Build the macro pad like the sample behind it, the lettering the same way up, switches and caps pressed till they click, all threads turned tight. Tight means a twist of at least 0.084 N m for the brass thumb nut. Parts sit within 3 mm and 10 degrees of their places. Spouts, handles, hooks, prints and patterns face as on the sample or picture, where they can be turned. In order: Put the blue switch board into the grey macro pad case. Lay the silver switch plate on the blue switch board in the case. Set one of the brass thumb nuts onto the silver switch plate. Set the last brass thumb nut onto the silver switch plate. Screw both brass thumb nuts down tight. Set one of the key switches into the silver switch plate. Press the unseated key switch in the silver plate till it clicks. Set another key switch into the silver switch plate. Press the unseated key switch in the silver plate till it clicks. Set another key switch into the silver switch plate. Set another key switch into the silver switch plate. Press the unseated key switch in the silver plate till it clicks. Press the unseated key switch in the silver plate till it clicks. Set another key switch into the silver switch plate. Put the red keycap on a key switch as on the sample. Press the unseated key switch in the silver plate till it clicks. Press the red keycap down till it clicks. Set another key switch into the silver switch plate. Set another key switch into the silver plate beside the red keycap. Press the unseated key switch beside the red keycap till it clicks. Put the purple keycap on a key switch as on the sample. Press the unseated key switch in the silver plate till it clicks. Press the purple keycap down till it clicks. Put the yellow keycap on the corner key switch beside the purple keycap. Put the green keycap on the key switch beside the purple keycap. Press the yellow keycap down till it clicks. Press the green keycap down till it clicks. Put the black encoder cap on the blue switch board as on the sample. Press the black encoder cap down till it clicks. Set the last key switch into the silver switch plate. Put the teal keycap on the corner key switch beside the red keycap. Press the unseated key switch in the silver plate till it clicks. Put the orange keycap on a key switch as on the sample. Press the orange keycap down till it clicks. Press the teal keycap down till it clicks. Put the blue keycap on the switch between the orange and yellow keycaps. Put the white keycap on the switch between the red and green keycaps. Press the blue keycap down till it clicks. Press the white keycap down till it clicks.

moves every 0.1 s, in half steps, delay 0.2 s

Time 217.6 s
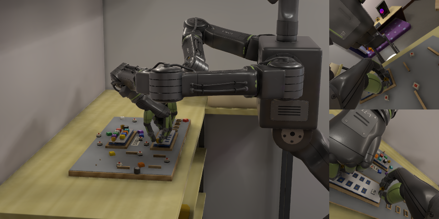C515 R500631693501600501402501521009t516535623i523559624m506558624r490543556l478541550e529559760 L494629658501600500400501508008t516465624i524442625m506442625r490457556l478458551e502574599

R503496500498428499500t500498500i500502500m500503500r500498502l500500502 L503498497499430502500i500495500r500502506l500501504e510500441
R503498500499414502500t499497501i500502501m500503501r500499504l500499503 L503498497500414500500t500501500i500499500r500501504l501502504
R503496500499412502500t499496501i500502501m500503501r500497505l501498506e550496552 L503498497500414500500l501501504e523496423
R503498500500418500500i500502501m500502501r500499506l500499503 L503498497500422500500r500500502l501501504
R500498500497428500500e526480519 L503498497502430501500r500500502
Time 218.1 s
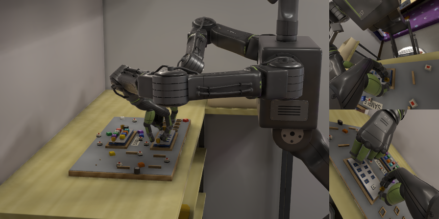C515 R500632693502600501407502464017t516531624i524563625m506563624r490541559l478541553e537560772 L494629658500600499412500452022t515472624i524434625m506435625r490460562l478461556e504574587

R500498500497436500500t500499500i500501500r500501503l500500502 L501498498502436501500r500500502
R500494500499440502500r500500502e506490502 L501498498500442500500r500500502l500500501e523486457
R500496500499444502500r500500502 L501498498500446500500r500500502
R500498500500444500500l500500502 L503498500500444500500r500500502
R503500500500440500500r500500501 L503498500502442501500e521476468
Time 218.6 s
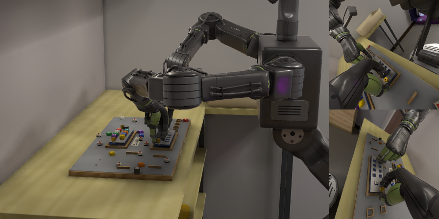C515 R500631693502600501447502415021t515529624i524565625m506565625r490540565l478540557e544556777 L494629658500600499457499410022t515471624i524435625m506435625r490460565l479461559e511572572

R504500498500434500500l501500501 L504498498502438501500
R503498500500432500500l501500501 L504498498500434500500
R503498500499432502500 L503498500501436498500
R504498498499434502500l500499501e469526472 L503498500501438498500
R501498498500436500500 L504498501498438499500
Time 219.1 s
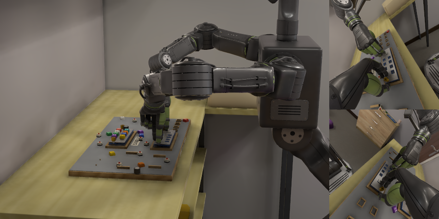C515 R500631693502600501504501400021t515529624i523565625m506565625r490540566l479540559e540565775 L494630658499600499514499401022t515471624i524435625m506435625r490460566l479461560e516565564

R501498498500436500500 L504498501498436499500
R501500498500432500500e460508451 L503498500500430500500e489502519
R501500498502424501500t500503500i500497500m500498500 L502498501502422501500t500497500i500503500m501503500
R500498500502412501500t500504499i500498499l500500499 L500498503500414503500t500496499i500502499m500502499r500500499
R504500501500406500500t500508498i500496499m500498499r500500497l501500497e458504426 L500498503499408502500t500497500i500504500m500503500r500500501e458504572
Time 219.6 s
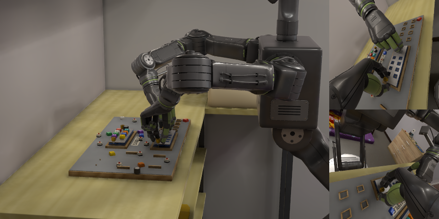C515 R500631693502600501563500422021t515529624i524565625m506564625r490540566l479539560e530571766 L495630657500600499569499428022t515471624i524435625m506435625r490460566l479461560e516561565

R504502501500418500500t501510497i499495498m500498499 L502498501500418500500t500496500i500505500m500505500r500500501
R503500500502436501500i499496499m500498499r500500497l501501497 L502498501500436500500i500504501r500500501
R503498500502464501500t500507498r500500497l501501497 L503500500498462499500t500497500i500505500m500505500
Rm500499500r500500497 L503498503497490500500t500496500i500506500m500505500r500500499
R504500498502520501500i500499500m500499500r500500497l500500498e507496511 L504498501500520500500i500506499m500505500e507492485
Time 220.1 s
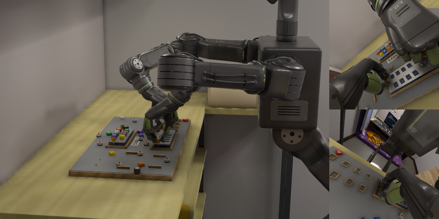C515 R500631693502600501598499483009t516536623i523559624m506559623r490540563l479539556e521572749 L494629658499600500599501490010t515466624i524441626m506441625r490460567l479461560e508563581

R503500500502546501500t500506498m500499500r500500497l500500498 L503500500500546500500t500499500i499502500m500501500
R504500501500572500500t500507498i500498500m500499500l500500498 L503500500500570500500t501495498i499502499m500502498r500500499l500500499
R504500501500590500500m500499500r500501498l500501498 L503500500500586500500t501491497i499504498m500504497r500500497l501500497
R504500501500592500500e542492572 L503500497501588498500t501489496i499505497m500505497e537492443
R504500501500586500500m500499500r500501498l500501499 L501500498501582498500r500500497l501499497
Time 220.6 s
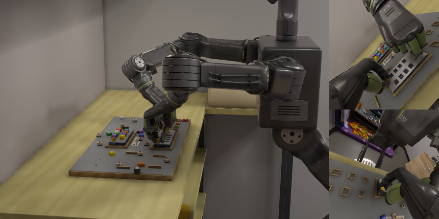C515 R500632693502600501585499448007t516536623i523558624m506558623r490540558l479540553e524572754 L494630658499600499589500454006t515464624i524444626m506443625r490460565l478461559e511562574

R503500500500578500500r499501499l500501499 L503498500502574501500t501491497r500500497l501499497
R503500500499570502500i500498500e538486548 L501498498502566501500e509494492
R503498500499566502500t502507498r499501499 L500498500500562500500r500500497l500500498
R503498500499562502500i500497499m500498499r500502499 L500496500502560501500
R503500500500564500500 L500498500502562501500t500491497r500499497l500500498
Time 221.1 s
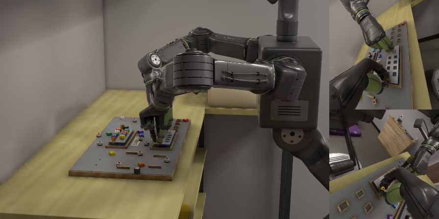C515 R500632693502600502528501404006t515537623i523558625m506558624r490541557l478541551e534569770 L494630657500600499537499407004t516463624i524444625m506444625r490460561l479460554e517560564

R503500500500568500500e527462520 L500498500500566500500
R503498500499566502500 L502498501500566500500
R503498500499562502500m500498500 L502498501500564500500r500499498l500499499
R501498498498558499500 L502496501500560500500
R503498500500556497500 L502496501502556501500t500492498i499504499m499504499r499499499e479516535
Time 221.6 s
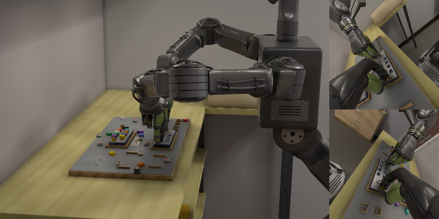C515 R500632693501600502468502405006t516537623i524558624m506558623r490543556l478542551e542561777 L494630658500600499478499402005t516464624i524444625m506444625r490459558l479460552e514567567

R503500500501558498500i499496499 L502498501502556501500t500491497i499505499r499499499l500499499
R504500498503562500500 L502498501500560500500t500490497r499498499
R503500500500568500500t501506499 L502498501500566500500e475506555
R500500500499574502500m500497499 L502498501499572502500r500499500
R500500500502584501500 L502498501499580502500
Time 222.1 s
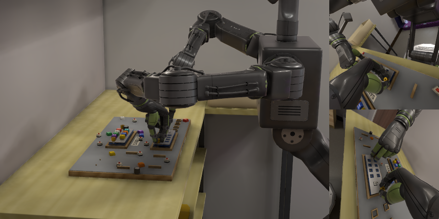C515 R500632693502600502422503437005t516537623i523558625m506558624r490543556l478542551e543554775 L494630658500600500429500429004t516464624i524444625m506444625r490457556l478458551e509572576

R500500500503592500500t501507498i499495499e445504441 L502498501499590502500e476502582
R500500500500584500500 L502498501499582502500
R500500500500570500500 L500498503499566502500
R502500501503544500500 L502498501499542502500
R502500501503518500500
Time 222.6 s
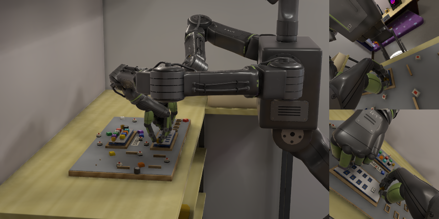C515 R500631693501600500400501508005t516537623i523557625m506557624r490543556l478542551e532557765 L494629658501600500400501496004t516464624i524444626m506444625r490457556l478458551e503573595

hold
Lt499493498i498504499m501502499
L500498500499500502500t499495498i499503499
Rt500503499i500498499m500499500 L500496500t499498499i500502499m500501499
R502498501t500499500i500501500m500501500 L502496501t500501500i501500500m499500500
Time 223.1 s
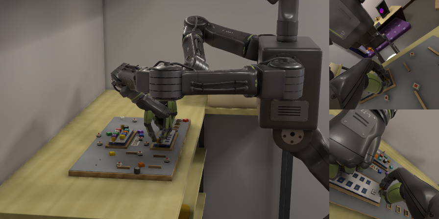C515 R500631693501600500402501522005t516537623i523557625m506557624r490543556l478542551e529558760 L494629658500600500400500509005t516464624i524444626m506444625r490457556l478458551e502573599

Rt500497500i500503500m500503500 Lt500502500i500498500m499498500
Rt500496500i500505500m500505500 Lt500504500i500495500m499496500
R503498500500484500500t500496500e510492513 L503496500500484500500t500507500i500491499m500492500r500501502l500501501e500494487
R503496500500460500500i500504500m500503500r500500501l500500501 L501496498500460500500t500505500i499492499r500502506l501502505
R503496500500434500500t499497500m500502500r500498504l500500503 L503496497500436500500i499495500m501495500r500501504l500501504
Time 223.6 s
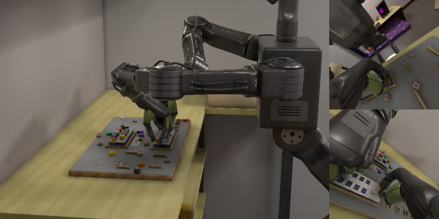C515 R500632693502600501402501520013t516533624i523561625m506561624r490543556l478542551e529558760 L494629658500600500400500507012t515467624i525440626m505441625r490457556l478458551e502573599

R503498500498416499500m500502501r500499503l500499503e553500565 L503498497500418500500i499499500r500503504l501502504e516500428
R500496500497412500500t499498501i500501501m500502501r500498506l501498505 L503498497500414500500r500502504l501501504
R500496500499416502500t499498501r500500504l500499503e542488540 L503498497500418500500i500501500l501501504e525492430
R503498500499424502500i500501500r500500504l500500503 L501498498502426501500
R501496498499434502500m500501500r500500502l500500502 L501498498502434501500r500500502
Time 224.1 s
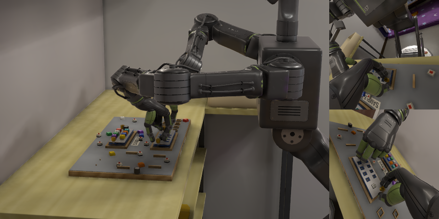C515 R500632693502600501411503454020t515529624i524565626m506564625r490541561l478540556e539556773 L494629658500600499418499443022t516471624i524434625m506435625r490461563l479461557e505572585

R500496500499440502500r500500502 L504498498501442498500
R499498502500444500500e502494501 L503498500501446498500r500499501e521482463
R500498500500444500500r500499501l501500501e495536509 L501498498500446500500
R501498498500440500500r500499501 L503498500499444502500
R502500501500436500500 L503498500500440500500
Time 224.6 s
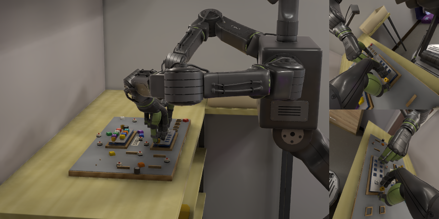C515 R500632693502600502453503412022t515528625i523565625m506565625r490541565l478540558e543553775 L494629658500600500463500407022t516471624i524435625m506435625r490460566l479461559e512569571

R503498500499434502500l500499501 L503498500500434500500
R504498498497434500500 L503498500500434500500
R503498500500436500500 L506498499500440500500
R503498500500436500500e464518465 L506498499500440500500e504490498
R501498498500436500500 L503498500500436500500
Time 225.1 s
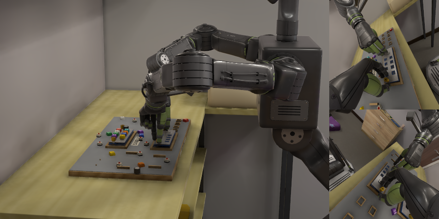C515 R500631693502600501512501401022t515528625i523565625m506565625r490540566l479539560e539567775 L494629658500600499522499402022t516471624i524435625m506435625r490460566l479461559e517560565

R500500497502432501500 L500500500500430500500
R501500498500424503500t500502500m500499500e457510443 L500498503500424500500m500501500
R503500500500416500500t500503499 L502498501500416500500t500499500
R503500500500406500500t501507498i500497499m500499499r500500499l500500498e457506427 L502498501499408502500t500494499i500503499m500503499r500500499l500499499
R503502500500412500500t501510498i500495499m500499500r500500497l501500497 L502498501500414503500t499496500i500504500m500505500r500500501l500500501
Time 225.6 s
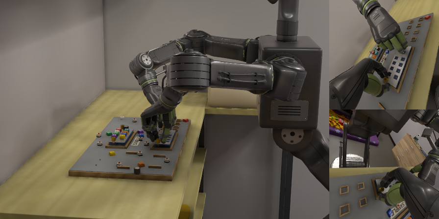C515 R500631693501600501571500430020t515529625i523565625m506563624r490540566l479539560e529571763 L494630657500600499577499436022t516471624i524435625m506435625r490460566l479461559e515560567

R503500500502430501500t501509498m500498500 L502498504500430503500r500500501l500500501
R503500500502456501500t500507498r500500497l501501497e485496464 L503500503500456500500t500499501i500503501m500504501
R503498500502482501500t500507498i499498500m500497500r500500497 L503498500498482499500t500498500i500504500m500504500e495494522
R506498499502510501500t500507498r500500497l501500498 L504498498498510499500t500497500i500505500m500505500
R506498499502538501500i500498499m500498499r500500497l500500498 L503496500500536500500t500496500i500505500m500506500
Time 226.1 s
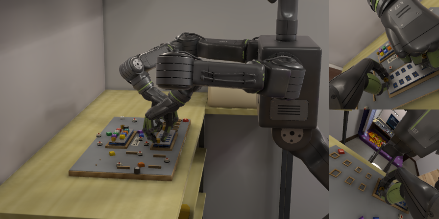C515 R500631693502600501599499484009t516536623i523560624m506560624r490540562l479539556e521572748 L494630658499600500600501492012t515467624i524439626m506441626r490460566l479461560e507563582

R504502501500566500500t500507498i500498499l500500498 L503500500500564500500i500505500m500500499
R504502501500588500500t500508498r500501497l500500498e533498567 L503500500500586500500t500499500i500501500m500502499e537498427
R504500501500594500500l500501498 L503500500500590500500t500495498i499502499m500504498r500500498l500500499
R504498501500588500500 L503500500501584498500t501491497i499504498m500507498r500500497l501500497
R504500501500580500500m500499500r499501499 L501500498501576498500t501490496i499505497m500507497
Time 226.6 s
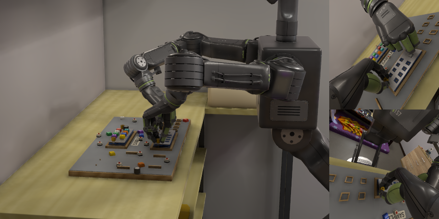C515 R500632693501600502578500437007t515537623i523559624m506558623r491540558l479540553e525572757 L494630658499600498582500443007t515465625i524443626m506443626r490460566l479461560e512561572

R504500501500572500500t502507498i500498500l500501499e540484549 L501498498502568501500i499505498r500500497l501499497
R504498498499566502500r499501499 L501498498502562501500r500500497l501499497
R504500498499564502500m500498500r500502499l500501499 L500498500502560501500i499504499r500500497
R504500498497564500500t501507498e531476528 L500498500500562500500r500500497l500500498
R503498500498568499500i499497500 L500498500500566500500
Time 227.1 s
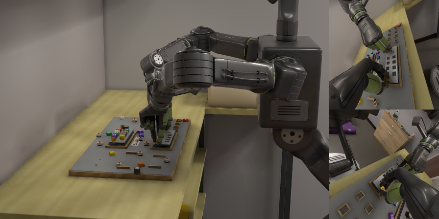C515 R500632693501600502520502402006t516537623i523559624m506558623r490542556l478541551e536569772 L494630658500600499529499404005t515464624i524444625m507444625r490460562l479460555e517558565

R503500500500568500500t501508498m500498499 L500498500500566500500m499505498r500499497l500500498
R504500498499564502500m500497499 L503496500500564500500
R504500498499560502500i500496499 L503496500502560501500
R503500500500558500500m500497499 L502498501502556501500t500494499i499503499m500503499r500499498l500499499e479516535
R504500498500556500500 L502498501500556500500t500493498
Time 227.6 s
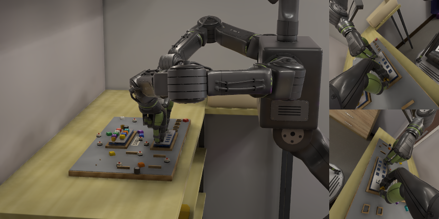C515 R500632693502600502460502408005t516538623i523559625m506558624r490543556l478542551e543559777 L494630658500600499470499405005t516464624i524444625m506445625r490459558l479460553e514567568

R504500498500558500500 L500496500500558500500t500491498r499499499l500499499
R503500500500564500500 L499498502500562500500t500490497i499504499m500504498r499499499l500499499
R503500500500572500500e476514485 L502498501499570502500t500491498i499503499e476506563
R501500498500580500500 L502498501499578502500t500491497i499504498r500499499
R501500498500590500500t501508498i499495499m500496499e448508446 L502498501499588502500t500490497e476500582
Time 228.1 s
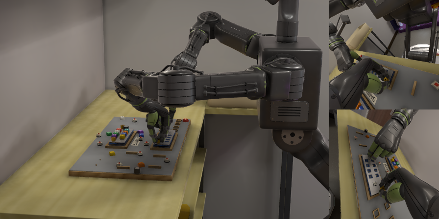C515 R500632693502600501417503445005t516538623i524558625m506558624r490543556l478542551e542555775 L494630658500600500423500436005t516464624i524444625m506444625r490458556l478459551e508572579

R501500498502588501500 L502498501500586500500i499505498
R501500498502574501500 L502498501499572502500
R503500500502552501500e468500455 L502498501499548502500
R502500501502526501500 L502498501499524502500
L502498501
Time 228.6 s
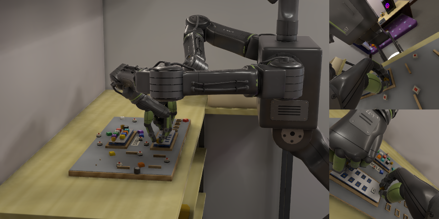C515 R500631693501600500401501515005t516537624i524557625m506557624r490543556l478542551e531557763 L494629658500600500400500503005t516464624i524444625m506444625r490457556l478458551e502573597

hold
Rt502509497 Lt499491497i499504499
Rt501505498i499498499m500498499 Lt499495498i500502499m500502499
R502498501t500501500i500499500m500499500 L502496501t500499500i500501500m500501500
Rt500498500i500502500m500502500 Lt500502500i500498500m500498500
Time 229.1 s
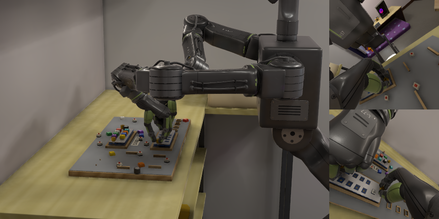C515 R500631693501600500402501522005t516537624i524557625m506557624r490543556l478542551e529556759 L494629658500600500400500509005t516464624i524444625m506444625r490457556l478458551e502573600

Rt500496500i500504500m500504500 L503496500t500504500i500496500m500496500
R503498500500488500500t499493500i500507500m500508500r500499502l500499501 L503496500500488500500t500508500i500492500m500491500r500501502l500501501
R503498500500466500500t499493500i500506500m500506501r500498504l500498504 L501496498500466500500t499507500m500492500r500501504l500501504e504494477
R503496500498442499500t499496500r500497505l500499503 L503498497500444500500t499503500r500502507l500501503
R503496500498422499500i500501500r500499506l501499505e550498562 L503498497500422500500l501501505
R503496500500412500500 L503498497500412500500r500500502
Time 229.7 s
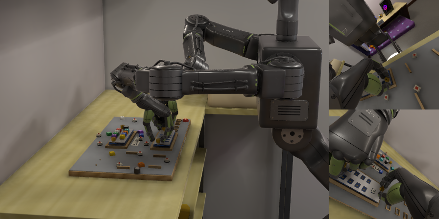C515 R500631693501600501401501510019t516530624i524564625m506564624r490542558l478541552e531556762 L494629658500600499400500497021t516471624i524436625m506436626r490458558l478459552e502572597

R503498500499414502500m500501500r500500504l500500503 L503498497500416500500r500500502l500500503
R500498500497422500500l500500502e532484527 L501498498502424501500r500500502l500500502e527490437
R500498500499430502500r500500502l500500502 L501498498502432501500
R500496500499438502500r500500501 L501498498501440498500r500500502
R500498500500444500500 L501498498501446498500l501500501e522484461
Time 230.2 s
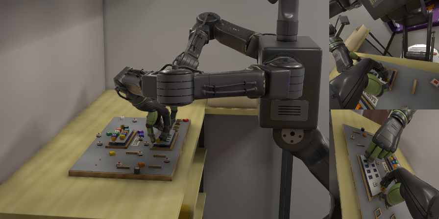C515 R501632693503600501421503439022t515529624i524565625m506565625r490540565l478540558e542555775 L494629658500600499429499430022t515472624i524435626m506434626r490459564l478460558e508571578

R498496499499446502500l501499501e496528505 L503498500500446500500
R501498498499442502500e496560515 L503498500499444502500l500501501
R503500503500438500500 L504498498500442500500
R503498503500434500500 L503496500500438500500
R504498498500434500500 L503498500500436500500
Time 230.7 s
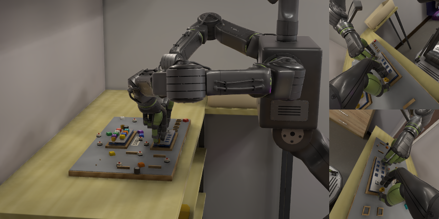C515 R500632693502600501466502406022t515529624i524565625m506565625r490540566l479539560e543558777 L494630658500600499476499403022t515472624i524435626m506434626r490459566l479461559e514566568

R503498497500436500500 L503498500500438500500e511450499
R501498498500440500500 L506498499500442500500e506474499
R503500500500438500500 L506498499500440500500l501500500
R501500498499434502500e462510455 L503500500500434500500
R500500500499428502500 L502498501500428500500
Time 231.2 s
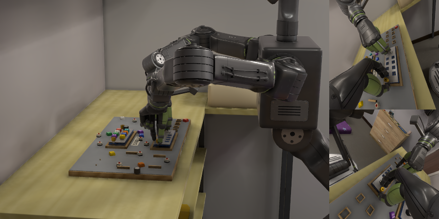C515 R500631693502600501525501403022t515529624i523565625m506565625r490540566l479539560e536569772 L495629658500600499533499406022t515472624i524435626m506434626r490459566l478461560e517557565

R500498500502420501500 L499498502500420500500t500499500i499501500m500501500
R503498500502410501500t500504499i500498499m500499499r500500499l500500499e454508427 L500498503500410500500t501495499i499503499m500503499r500500499l500500499
R504502501500408500500t501508499i500496499m501498500r500500497l500500497 L500498503502408501500t500496500i500506500m500506500r500500501l500499500
R503502500500422500500t501510498i499495499m500498500l501500497e470500439 L502498504500422503500t500496500l500499500
R503500500502444501500r500500497 L503498503499444502500i500504500m500505500r500500501l500500501
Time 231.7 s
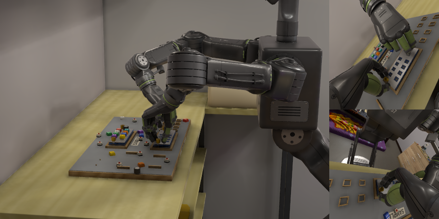C515 R500631693501600501583499444019t515529624i524565625m506563624r490540566l479539559e525572757 L494630657500600499587499451020t515470624i523436625m506435625r490459565l479461559e512560572

R503498500502472501500t500507498i500496499m500497499r500500497l501501497 L503498500498470499500t500497501i500506500m500506500
R504498498502498501500r500500497 L503498500498498499500t500497501m500506500
R504498498502528501500i500498500m500498500r500500497l500500498 L503500500500528500500t500496500i500505500m500500499
R504500501502554501500t500507498m500498500r500500497l500500498e518498538 L504500498500554500500t500497499i500502499m500502499e522496448
R504500501500580500500i500498500l500500498 L504500498500576500500t500493498i499503499m500504498r500500499l500500499
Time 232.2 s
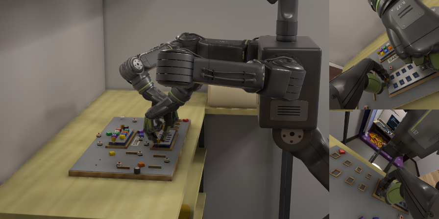C515 R500631693502600501599499483008t516536623i523558624m506560623r490540561l479540555e521572748 L494629658499600499600501491008t515466625i524444626m506443626r490459566l479461560e507561583

R504500501500594500500r500501498l500501498 L503502500500590500500t501490497i498505498m500508498r500500497l501500497
R504500501500592500500t501508498m500499500e543494570 L501500498500590500500t501488496i498506498m500508497e535494443
R504500501500584500500i499498500m500498500r499501499l500501499 L503500497500582500500r500500497l501500497
R503500500500576500500r499501499l500501499 L501500498501572498500r500500497l501500497
R503500500499568502500i499497499m500497499e538486545 L501500498501564498500r500500497
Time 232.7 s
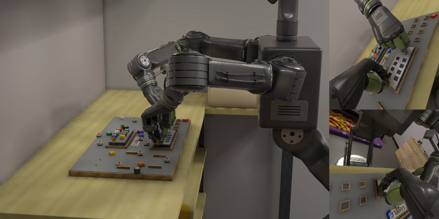C515 R500632693501600502565500424007t515536623i523557624m506558624r491541558l479540552e529571763 L494630658499600498571499429005t515464625i524445626m507443626r490460564l479461558e515560567

R503498500499564502500t502508498i500496499r500501499l500501499 L500498500502560501500r500500497l500500498
R503498500497562500500r500501499 L500498500502558501500r500500497l500500498e495538496
R503500500498564499500m500497499r500502499e531470526 L500500500500562500500
R503500500500568500500 L501498498500568500500t500488496m499506497r500499497l500499498
R503498500500566500500 L500498500500566500500
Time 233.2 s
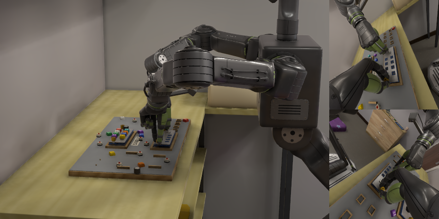C515 R500632693502600501507501400006t516537623i523557625m506558624r490542556l478542551e538567775 L494630658499600499517499401005t516464625i524445626m507444626r490460560l479461554e517560565

R503498500500560500500 L500498500500560500500
R503500500500556500500 L500498500502556501500
R503500500500556500500 L502498501502554501500r499499499l500499499
R504500498501558498500e496506499 L502498501500556500500t499492497i499504498m500504498e475510542
R503500500501562498500t502508498i499495499m500496499 L502498501499560502500t499491497r499499499
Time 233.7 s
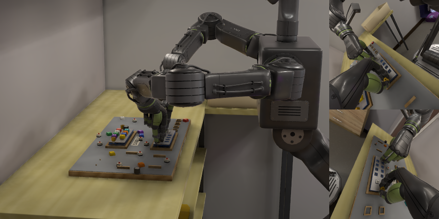C515 R500632693502600501450502414005t516537623i524557625m506558624r490543556l478542551e543555776 L494630658500600500459500409004t516464624i524445626m506444625r490459557l479460552e512571570

R502500501500570500500 L502498501499568502500t499492497r500498499l500499500
R502500501502578501500 L502498501500576500500t499490497
R500500500502586501500t503509498i499495498m499493498 L500498503500584500500t500489496i499505498e474500578
R500500500500592500500 L500498503499588502500t500488496m500505498e478486583
R500500500500582500500 L500498503499578502500
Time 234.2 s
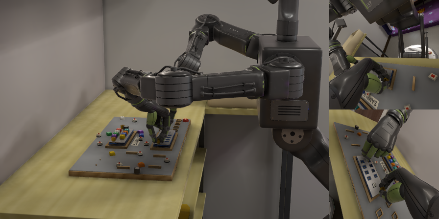C515 R500632693502600501409502459005t515538624i524557625m507559625r490543556l478542551e540558774 L494629658500600500414500449005t515465624i524445625m506444625r490457556l478458551e506574584

R502500501503562500500t504511497i499496499m500493497 L502498501499560502500e489492556
R502500501503536500500t504510497m500494498 L502498501499534502500t499489497i499506498
Rt504511496m500494497 L502498501499512502500
Ri498495498 Lt498491497i499505498m500504498
Lt497492498i499504499
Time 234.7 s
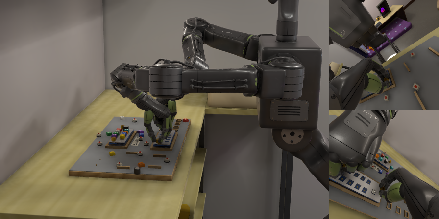C515 R500631693501600500402501521004t515537624i524555625m506557625r490543556l478542551e529559760 L494629658501600500400501508005t516464624i524445625m506444625r490457556l478458551e502572599

Rt503508498i499496499m500495498 Lt498494498i499503499m500503499
R502498504t501503500i500499500m500499500 L502496501t499498500i500501500m500501500
Rt500499500i500501500m500501500 Lt500501500i500499500m500499500
R503498503t500497500i500503500m500503500 L503496500t500503500i500497500m500497500
R502498501500496500500t500495500i500505500m500505500 L503496500500496500500t500505499i500495499m500495499
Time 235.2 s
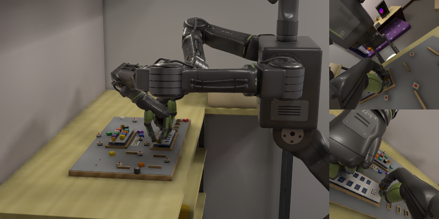C515 R500631693501600501402501521005t515537624i524556625m506557625r490543556l478542551e529559760 L494629658500600499400500509006t516464625i525444626m506444626r490457556l478458551e502572600

R502496501500476500500t500492500i500508500m500507500r500498504l500498504 L503496500500476500500t499508499i500491499m500491499r500502504l501502503
R503496500499452502500t500494500i500507500m500505500r500499503l500499503e531494541 L501498498500452500500t499505500i499493500m500493500l500501503
R504498498499430502500t500497500i500504500r500498507l501498505 L501498498500430500500m500497500r500502507l501502505e513496441
R501498498500414500500r500499504 L503498497500414500500r500501504l500501503
R503496500498412499500r500500504l500500502 L503498497500414500500r500500504
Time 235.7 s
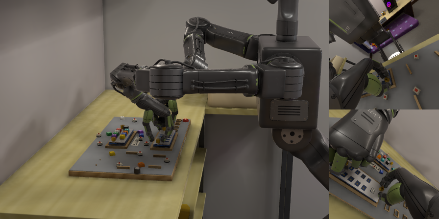C515 R500631693502600501400502503021t515529624i524564625m506565625r490542559l478540553e532559765 L494629658500600499400500490022t516472624i524435625m506435625r490458559l478459553e503572595

R503496500497418500500r500500502l500500502 L501498498502422501500r500500502l500500502e525492432
R501498498497428500500r500500502l501499502 L501498498502430501500i500501500r500500502
R500498500499436502500r500500502l501499503 L503496497500436500500r500500502
R498496499499440502500r500500502 L504498498500442500500l501500502
R498496499499444502500r500499501 L503498500502446501500r500501501e521478465
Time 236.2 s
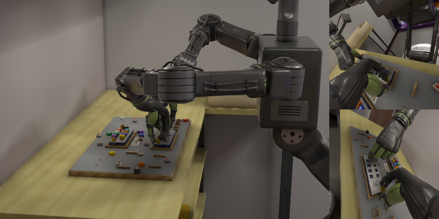C515 R501632693503600501426503433022t515528624i524565625m506565625r490541564l479539558e543557776 L494629658500600499434499425023t516472625i524434625m506435625r490459564l478460558e509570577

R500498500500442500500 L503498500500444500500
R502500501500438500500 L503498500500442500500
R503498500500436500500e483542496 L503498500500438500500
R503498500500434500500 L501498498500436500500
R504498498499436502500 L503496500502438501500
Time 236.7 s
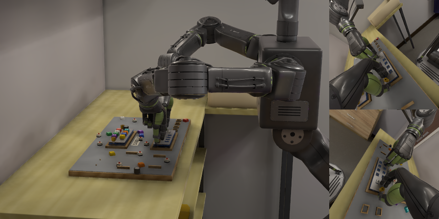C515 R500632693502600501474502404022t515528624i524565625m506565625r490540566l479539559e542561777 L494629658500600499483499401022t516472625i524435625m506435625r490460566l479461559e514564567

R506500499500440500500i500499500e471522473 L506498499500442500500e509466502
R510502501501440498500 L507498501500442500500e502498501
R512502502501436498500 L504498501500440500500
R503498500500432503500 L502498501500434500500
R498500499502426501500t500503500i500498500m500498500e460510445 L499498502500426500500t499497500i500502500m500502500
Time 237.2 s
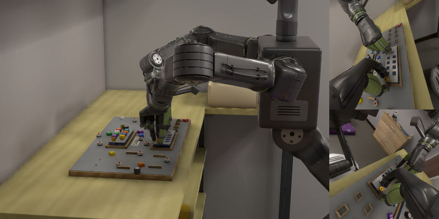C515 R500631693503600501531500405022t515528624i523565625m506565625r490540566l479539559e535569771 L495630657499600499540499408022t516472625i524435625m506435625r490460566l479461560e517555566

R498500499500414500500t500504499m500499500 L499498502500416500500t500496499i500501500m500501500
R503502500500404500500t501508498i500496499m500498499r500501498l500501498e455500426 L500498503500406500500t500498500e462502567
R504502501502414501500t501510497i499495498m500497499r500500497l501500497 L503500503500414500500t500495500i500505500m500505500
R504500501502432501500t501509498i499495499r500500497l501500497 L503498503499432502500t500497500
R503498500502458501500r500500497l501500497 L503498503499458502500t500496500i500505500m500505500
